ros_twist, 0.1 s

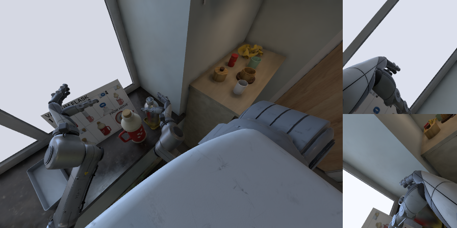R 480 -213 298, 95 28 -16, 27 -96 -10, 104, tips 9 -10 133, 25 112 135, 7 113 135, -11 113 131. L 588 30 421, 58 -80 -13, -80 -54 -25, 104, tips 9 10 133, 25 -112 135, 6 -113 135, -11 -113 131. Base. Head -39 56. Camera 109 -44 769, 44 -35 -83, -62 -78 0

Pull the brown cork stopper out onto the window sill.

right_twist: {linear: {x: 0.023, y: 0.059, z: -0.002}, angular: {x: -0.05, y: -0.06, z: 0.06}}
right_gripper: {position: 0.104}
right_thumb: {thumb_x: 0.000, thumb_y: 0.000, thumb_z: 0.000}
right_index: {index_x: 0.000, index_y: 0.000, index_z: 0.000}
right_middle: {middle_x: 0.000, middle_y: 0.000, middle_z: 0.000}
right_ring: {ring_x: 0.000, ring_y: 0.000, ring_z: 0.000}
left_twist: {linear: {x: -0.005, y: -0.001, z: 0.003}, angular: {x: 0.00, y: 0.00, z: 0.00}}
left_gripper: {position: 0.104}
left_thumb: {thumb_x: 0.000, thumb_y: 0.000, thumb_z: 0.000}
left_index: {index_x: 0.000, index_y: 0.000, index_z: 0.000}
left_middle: {middle_x: 0.000, middle_y: 0.000, middle_z: 0.000}
left_ring: {ring_x: 0.000, ring_y: 0.000, ring_z: 0.000}
cmd_vel: {linear: {x: 0.003, y: -0.010}, angular: {z: -0.12}}
head: {pan: 0.00, tilt: 0.00}
